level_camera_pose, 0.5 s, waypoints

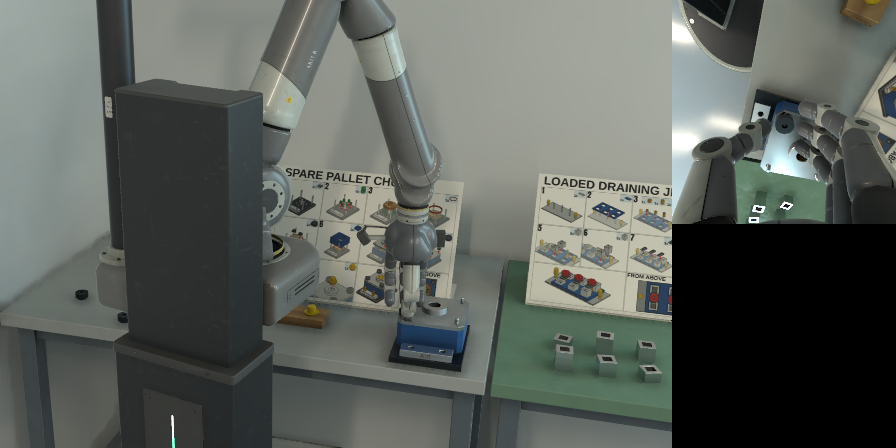R 159 719 1555, 0 100 3, -1 -3 100, 34, tips 0 -29 176, 30 27 178, 0 28 179, -30 27 178. Base. Camera 1575, 1 34 94, 100 -3 0
R540680639500600503499497600034t500500500i500500500m500500500r500500500 B500500500

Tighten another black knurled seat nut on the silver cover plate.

R540680639497600501408497540034i500499500m500501500
